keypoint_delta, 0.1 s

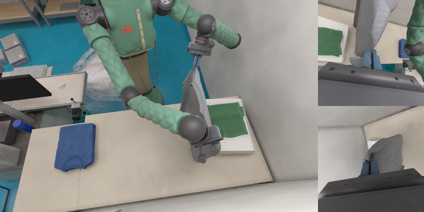R 211 679 177, 57 82 -1, -81 56 -14, 3. L 169 680 575, -19 79 -58, -98 -20 4, 4. Base. Camera 1313, -3 89 46, 100 3 0

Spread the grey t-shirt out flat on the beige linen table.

R488523491492504499499499500 L482522490511503501503500502
